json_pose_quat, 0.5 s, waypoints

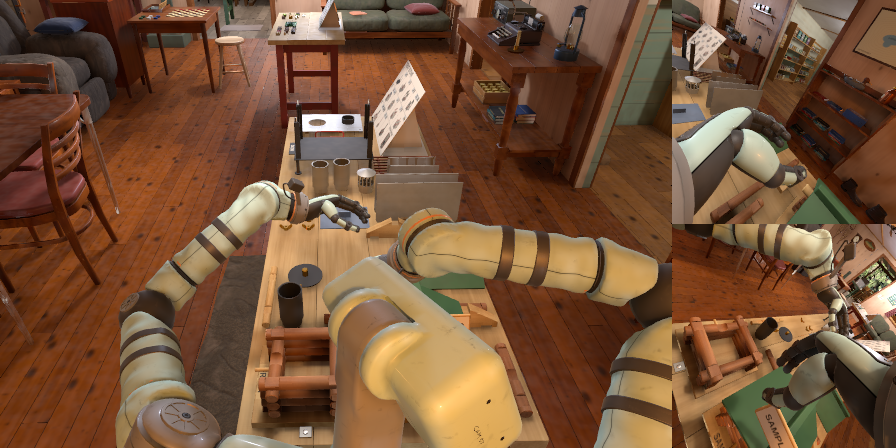R 432 51 291, -6 0 -100, 72 69 -5, 32, tips 13 17 104, 18 62 105, 4 62 105. L 632 129 306, -16 -92 -35, -99 14 9, 38, tips 13 -14 104, 18 -65 105, 4 -65 105. Base. Camera -110 -33 836, 79 22 -58, 27 -96 0
{"right": {"position": [0.432, 0.051, 0.291], "rotation": [0.027, -0.391, -0.920, 0.013], "gripper": 0.032, "thumb": [0.013, 0.017, 0.104], "index": [0.018, 0.062, 0.105], "middle": [0.004, 0.062, 0.105]}, "left": {"position": [0.632, 0.129, 0.306], "rotation": [0.456, 0.559, -0.601, 0.345], "gripper": 0.038, "thumb": [0.013, -0.014, 0.104], "index": [0.018, -0.065, 0.105], "middle": [0.004, -0.065, 0.105]}, "base": [0.000, 0.000, 0.000]}

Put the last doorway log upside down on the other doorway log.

{"right": {"position": [0.480, -0.067, 0.338], "rotation": [0.019, -0.174, -0.985, 0.012]}, "left": {"position": [0.661, 0.116, 0.313], "rotation": [0.555, 0.562, -0.445, 0.422]}}
